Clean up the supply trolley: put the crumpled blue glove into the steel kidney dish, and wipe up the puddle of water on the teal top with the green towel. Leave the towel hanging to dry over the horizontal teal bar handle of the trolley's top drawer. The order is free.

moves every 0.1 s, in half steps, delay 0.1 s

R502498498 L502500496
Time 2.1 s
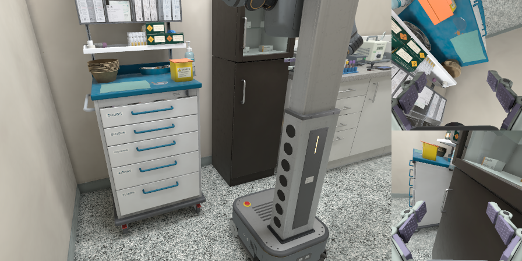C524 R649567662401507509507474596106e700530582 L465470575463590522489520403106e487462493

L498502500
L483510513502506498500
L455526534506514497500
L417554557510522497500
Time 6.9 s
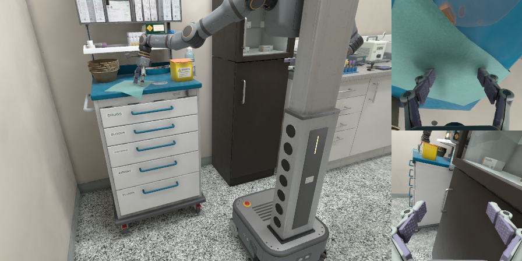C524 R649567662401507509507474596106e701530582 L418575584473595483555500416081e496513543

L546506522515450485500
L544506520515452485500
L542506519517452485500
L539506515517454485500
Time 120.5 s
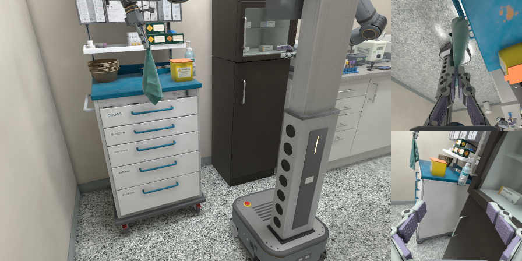C524 R626544637401507509507474596106e711510562 L440522552531595495502505600002e484470502

L504498499464388505500
L504498499468404506500
L504498499475420506500
L501498504480434509500
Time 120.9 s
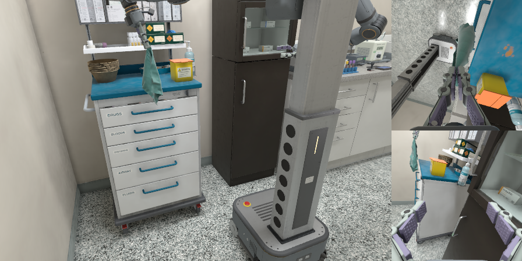C524 R626544637401507509507474596106e711510562 L440522552531595495446522581003e484471502

L495498510485446513500
L491500518490458516500
L487500525494468519500
L486502528495476518500
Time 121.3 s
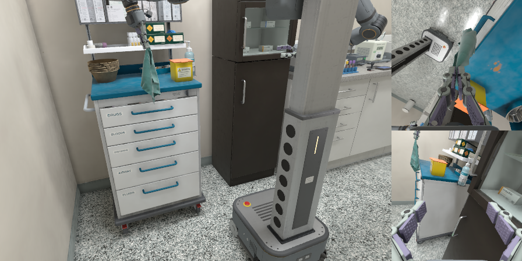C524 R626544637401507509507474596106e711510562 L439523554526596495423524559002e484471502

L487502525499482517500
L491500518
hold
hold
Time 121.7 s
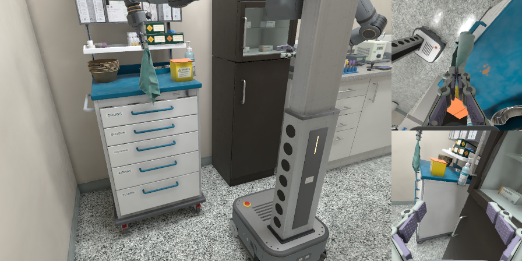C524 R626544637401507509507474596106e711510562 L436523558519598496416518551002e484474504

L504498499501500502500
hold
hold
hold
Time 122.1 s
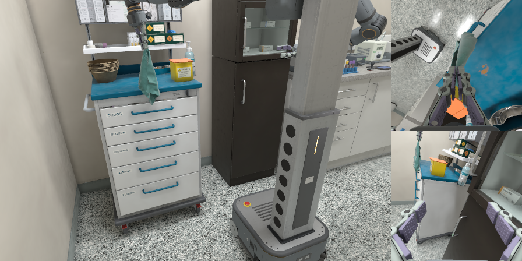C524 R626544637401507509507474596106e711510562 L436523558518598496416517551002e484474504

hold
hold
hold
hold
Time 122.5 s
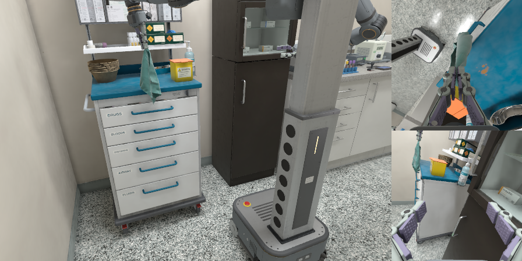C524 R626544637401507509507474596106e711510562 L436523558518598496416517551002e484474504

hold
hold
hold
hold
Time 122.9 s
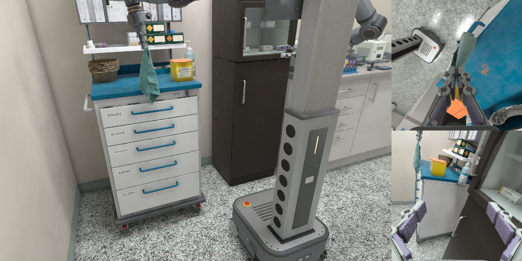C524 R626544637401507509507474596106e711510562 L436523558518598496416517551002e484474504

hold
hold
hold
hold
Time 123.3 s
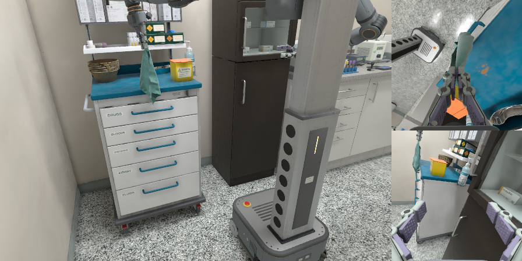C524 R626544637401507509507474596106e711510562 L436523558518598496416517551002e484474504

hold
L503498497500506500500
L504498499502512499500
L504498499504522501500
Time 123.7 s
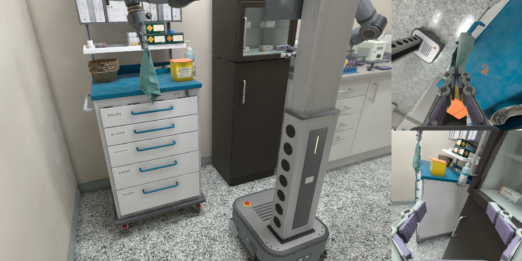C524 R626544637401507509507474596106e711510562 L436523558518598496417517553002e484474504

L504498499506532500500
L504496499506540500500
L504496499506542500500
L504496501508544499500
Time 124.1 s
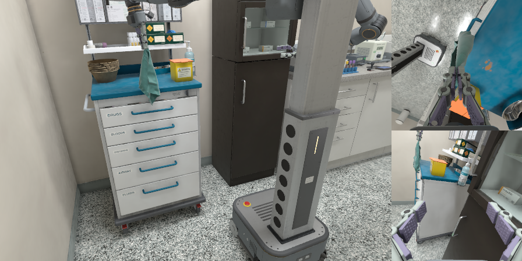C524 R626544637401507509507474596106e711510562 L436523558517598496427515567002e484474504

L504498501508546499500
L504498501508546499500
L504498499508546499500
L504498499508546499500
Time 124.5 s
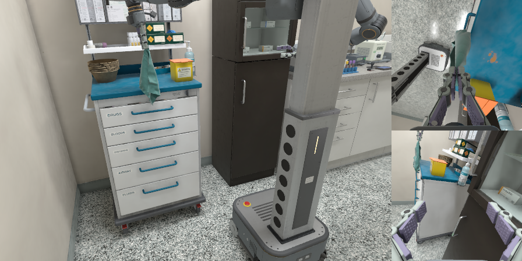C524 R626544637401507509507474596106e711510562 L436523559517599496446512583002e484474504

L504496499508546499500
L504496499508544499500
L504496499506542500500
L504498499506534500500
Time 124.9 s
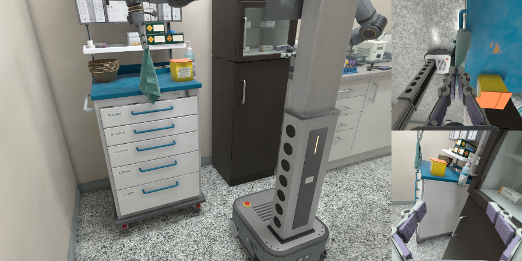C524 R626544637401507509507474596106e711510562 L436523559516599497468508595002e484473504

L504498499504526501500
L504498499502516499500
hold
hold
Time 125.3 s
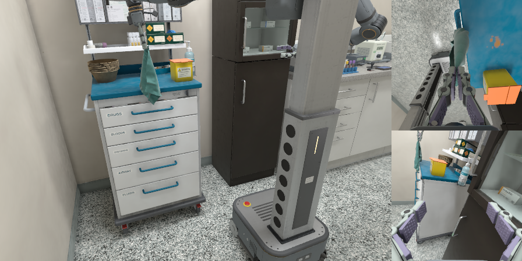C524 R626544637401507509507474596106e711510562 L436523559516599496482507598002e484473503

hold
hold
hold
hold
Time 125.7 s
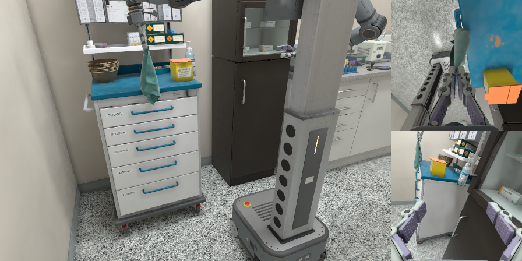C524 R626544637401507509507474596106e711510562 L436523559516599496483507598002e484474504

hold
hold
L501504504503500501500
L499512509503498501500
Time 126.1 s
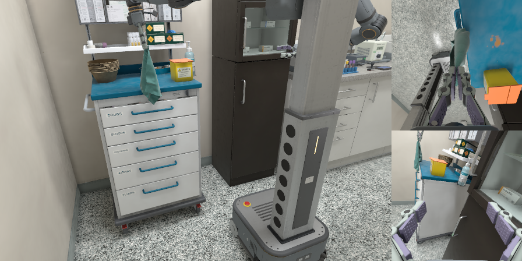C524 R626544637401507509507474596106e711510562 L436523559516599496483507598002e484474504

L499522509
L501530508501496502500
L501536504501496504500
L503538501
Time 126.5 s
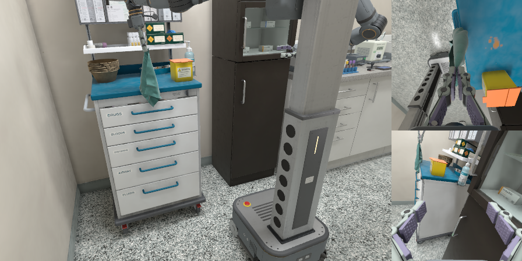C524 R626544637401507509507474596106e711510562 L436527561516599497481506598002e485477506

L504540499499498504500
L503540497
L503540497499498504500
L504540499499496503500
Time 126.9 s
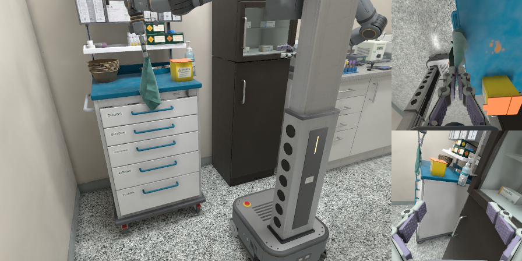C524 R626544637401507509507474596106e711510562 L436534561514599497480505598002e486480505

L504540499499496503500
L504538499
L503526497
hold
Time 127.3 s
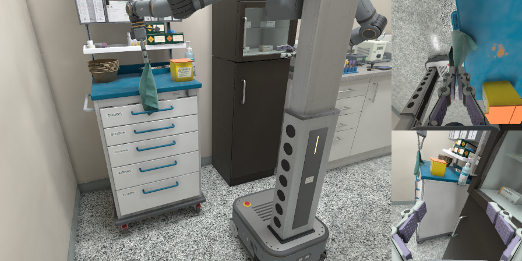C524 R626544637401507509507474596106e711510562 L436541561513599497478506597002e487483506

L503502497501500502500
hold
hold
L504498499
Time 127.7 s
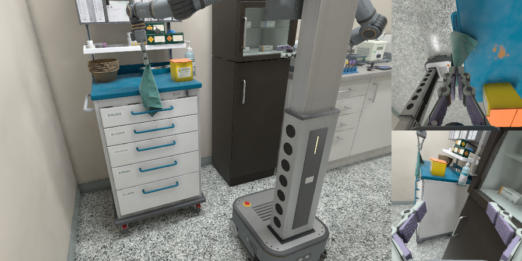C524 R626544637401507509507474596106e711510562 L436542561512599497478506597002e487484506

hold
hold
hold
hold
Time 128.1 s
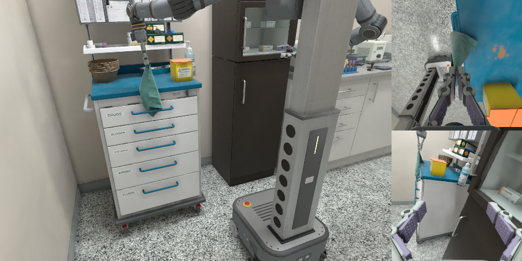C524 R626544637401507509507474596106e711510562 L436542561512599497478506597002e487484506

hold
hold
hold
hold
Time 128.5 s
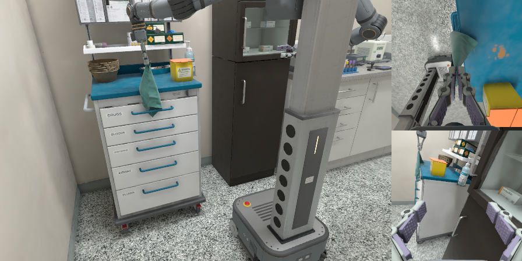C524 R626544637401507509507474596106e711510562 L436542561512599497478506597002e487484506

hold
hold
L503508497499500503500
L504518494499500504500
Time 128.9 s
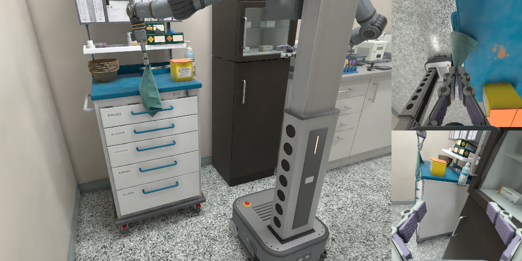C524 R626544637401507509507474596106e711510562 L436542561512599497478506597002e487484506

L504530494500500506500
L504532494500500506500
L504534494500500506500
L505536496501500508500
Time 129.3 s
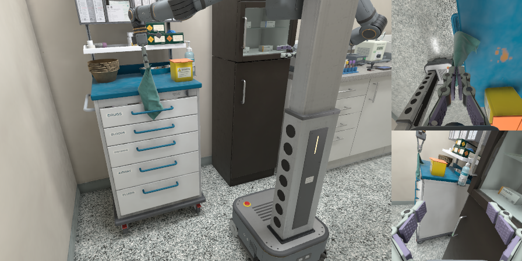C524 R626544637401507509507474596106e711510562 L436547561509600496478505597002e487484504

L506536494499500509500
L506536494499500509500
L506534492499500509500
L506534492499500509500
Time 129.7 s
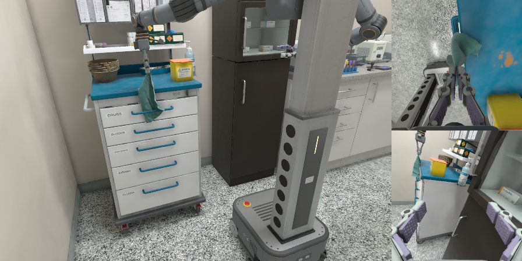C524 R626544637401507509507474596106e711510562 L436552560505600496478505597002e488486503

L505534490499500511500
L507534489499500511500
L507534489499500509500
L508530491499500509500
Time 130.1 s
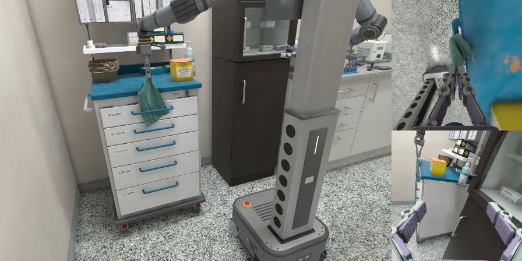C524 R626544637401507509507474596106e711510562 L437559559499600495477505597002e489487501

L506520494
hold
L503502497
hold
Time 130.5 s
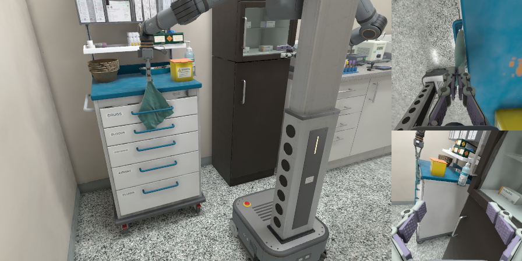C524 R626544637401507509507474596106e711510562 L438563558496600494477505597002e490488500

hold
hold
hold
hold
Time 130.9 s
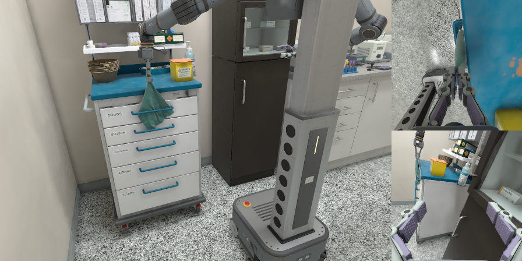C524 R626544637401507509507474596106e711510562 L438563558496600494477504597002e490488499

L502498499
hold
hold
hold
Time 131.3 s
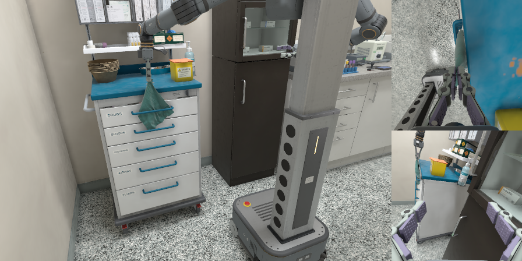C524 R626544637401507509507474596106e711510562 L438563558496600494477505597002e490488500

hold
L504510494503502503500
L509522489504502505500
L513534477502500508500
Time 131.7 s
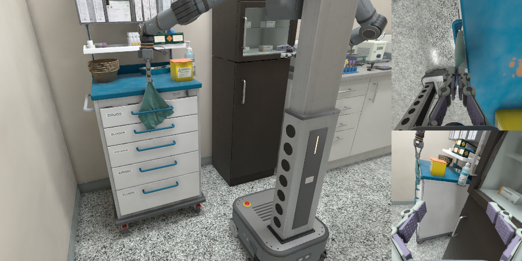C524 R626544637401507509507474596106e711510562 L438564558495600495477504597002e490488499

L519538467499500509500
L522536453494500506500
L528532443489500504500
L530532436487500504500
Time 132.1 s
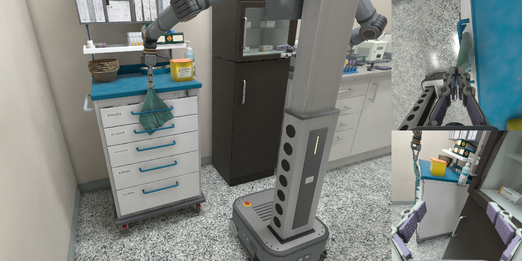C524 R626544637401507509507474596106e711510562 L440570553491599494477504597002e490485495

L530534436489500504500
L528538436491500505500
L526542439496500506500
L526548443499500509500
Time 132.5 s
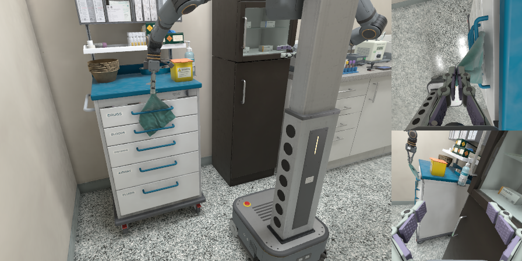C524 R626544637401507509507474596106e711510562 L444576543489599488477509597002e489479492

L523552446503500510500
L521558453506502511500
L518562458508502512500
L516566465513502513500
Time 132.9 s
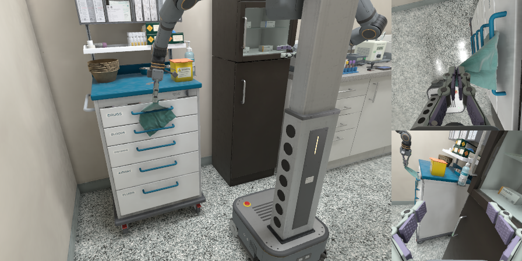C524 R626544637401507509507474596106e711510562 L447585535483598489477507597002e489475489

L514570470515502514500
L512572477518502515500
L510574484519502515500
L506574492519502513500
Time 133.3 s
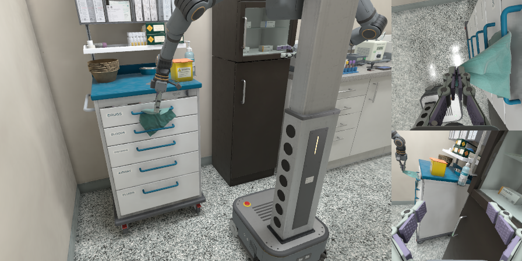C524 R626544637401507509507474596106e711510562 L449597530476597497478497597002e496484483

L502576499516502512500
L499576509516502510500
L497574516515502508500
L493572525515504508500
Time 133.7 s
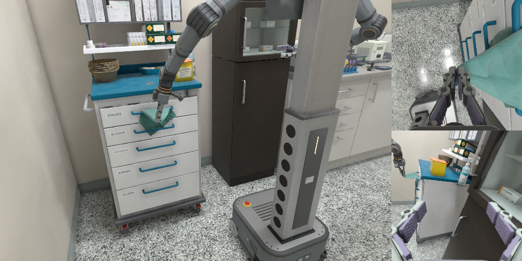C524 R626544637401507509507474596106e711510562 L449609530470595506479487597003e505498481

L492568532517504507500
L491562537518504509500
L490552535517502507500
L493534525513502506500
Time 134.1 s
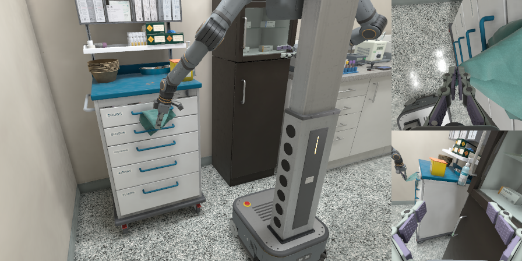C524 R626544637401507509507474596106e711510562 L447620535467593516482478596003e512510488

hold
hold
L500500500
hold
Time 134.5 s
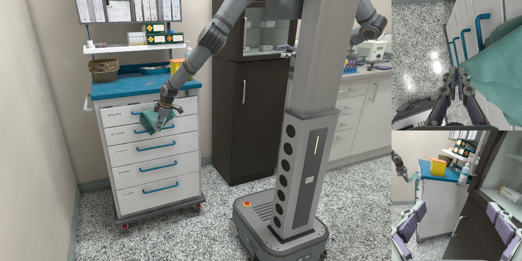C524 R626544637401507509507474596106e711510562 L447623538465592520483473595003e514515493

hold
hold
L499506503
L498512507503500501500
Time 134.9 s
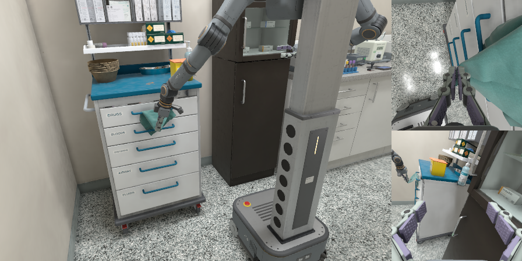C524 R626544637401507509507474596106e711510562 L447623538465592520483473595003e515515493

L497518509
L495520512504500501500
L495520512
L497522511503500501500
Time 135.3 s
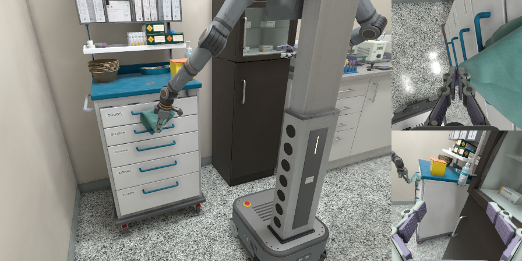C524 R626544637401507509507474596106e711510562 L446626539465591521483472594003e515517497

L497522511503500501500
L495520512
L499514509503500501500
hold
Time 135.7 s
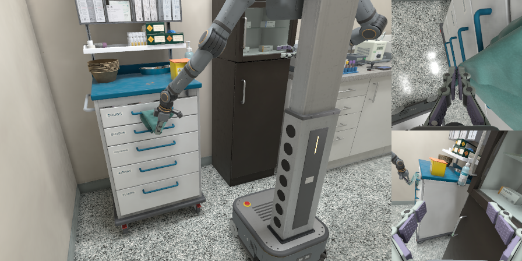C524 R626544637401507509507474596106e711510562 L445630541465591522483470594003e515519504

hold
hold
hold
hold
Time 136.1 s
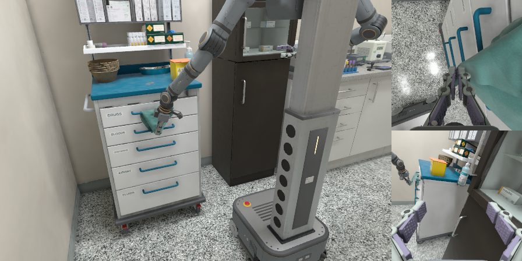C524 R626544637401507509507474596106e711510562 L445631542464591523483470594003e515520506

hold
hold
L503496495500500500509
L505496490500500500521
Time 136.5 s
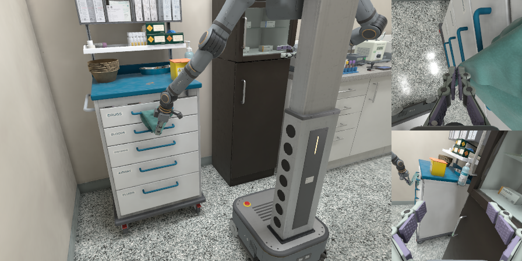C524 R626544637401507509507474596106e711510562 L445631542464591523483470594003e515520506

L506494485
L508490485500500500517
L510480484
L511470482497500499500
